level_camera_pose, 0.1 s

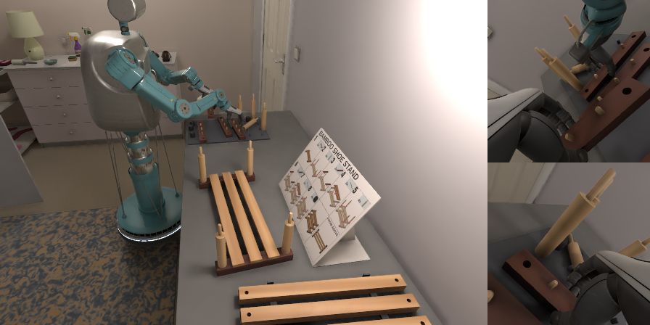R -47 741 1514, 0 100 0, 95 0 32, 32, tips 15 23 124, 21 70 125, 4 70 125. L -202 675 1629, 0 100 0, -99 0 -15, 32, tips 15 -22 124, 21 -69 125, 5 -70 125. Base. Camera 767, 0 55 83, 100 0 0
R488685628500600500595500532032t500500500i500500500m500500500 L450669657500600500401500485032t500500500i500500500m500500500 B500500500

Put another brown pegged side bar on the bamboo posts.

R488683628500600500595500532017t501516496i500488497m500494498 L450668657500600500401500486017t501483496i500513497m499504498
